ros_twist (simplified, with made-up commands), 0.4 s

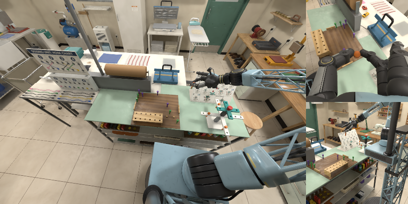R 673 -14 1265, 36 71 -61, 90 -44 1, 13, tips 0 -19 175, 30 103 174, 0 17 177, -30 98 175. Base. Camera 12 215 1847, 58 10 -81, 16 -99 0

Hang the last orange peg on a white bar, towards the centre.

twist: {linear: {x: -0.053, y: -0.271, z: -0.033}, angular: {x: -0.02, y: 0.00, z: 0.08}}
gripper: {position: 0.000}
thumb: {thumb_x: 0.000, thumb_y: 0.000, thumb_z: 0.000}
index: {index_x: 0.000, index_y: 0.000, index_z: 0.000}
middle: {middle_x: 0.000, middle_y: 0.000, middle_z: 0.000}
ring: {ring_x: 0.000, ring_y: 0.000, ring_z: 0.000}
cmd_vel: {linear: {x: 0.000, y: 0.000}, angular: {z: 0.000}}
